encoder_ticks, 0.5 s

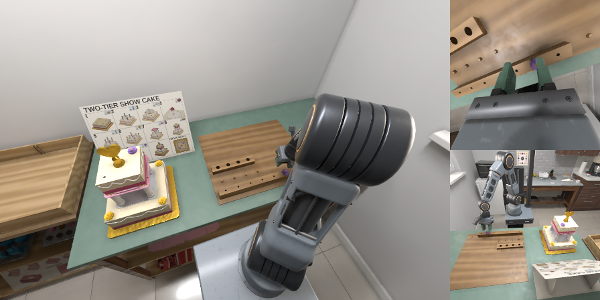R joints 43 7 133 23 25 -48, 352 -231 116, 32 -7 -95, -25 -97 -1, 40. Torso joints 457. Base. Camera 14 141 683, 63 -21 -75, -32 -95 0
2538,2125,3562,2305,2335,1506,40,457,0,0,2048

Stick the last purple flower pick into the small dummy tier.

2586,2162,3564,2383,2304,1399,40,457,0,0,2048
